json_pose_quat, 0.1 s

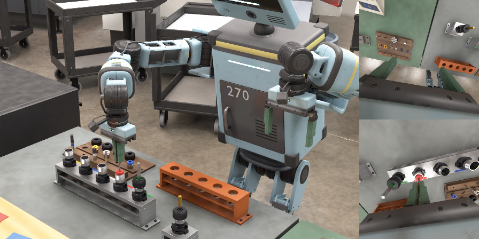R 564 -172 197, -1 0 -100, 0 -100 0, 5. L 457 357 401, 0 0 -100, 0 -100 0, 110. Base. Camera 1644 998 1021, -70 -59 -40, -65 76 0
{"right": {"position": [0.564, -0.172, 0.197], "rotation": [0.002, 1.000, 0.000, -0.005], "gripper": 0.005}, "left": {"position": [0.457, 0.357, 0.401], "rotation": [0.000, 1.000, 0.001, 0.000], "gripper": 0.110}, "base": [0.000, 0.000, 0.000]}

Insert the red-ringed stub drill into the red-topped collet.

{"right": {"position": [0.564, -0.172, 0.187], "gripper": 0.000}}
